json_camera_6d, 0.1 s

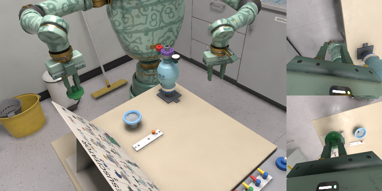R -239 -25 812, 10 78 62, 80 -43 41, 20. L 311 -81 1015, 9 77 63, -98 17 -7, 41. Base. Camera 712, -10 -77 -63
{"right": {"position": [-0.239, -0.025, 0.812], "rotation": [-0.588, -0.460, 0.665, 0.803, -0.431, 0.412], "gripper": 0.020}, "left": {"position": [0.311, -0.081, 1.015], "rotation": [0.157, 0.616, -0.772, -0.984, 0.166, -0.068], "gripper": 0.041}, "base": [0.000, 0.000, 0.000]}

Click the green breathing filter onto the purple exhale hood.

{"right": {"position": [-0.186, -0.059, 0.823], "rotation": [-0.609, -0.451, 0.652, 0.786, -0.450, 0.423], "gripper": 0.000}, "left": {"position": [0.311, -0.081, 1.015], "rotation": [0.158, 0.616, -0.771, -0.984, 0.164, -0.069], "gripper": 0.041}, "base": [0.000, 0.000, 0.000]}
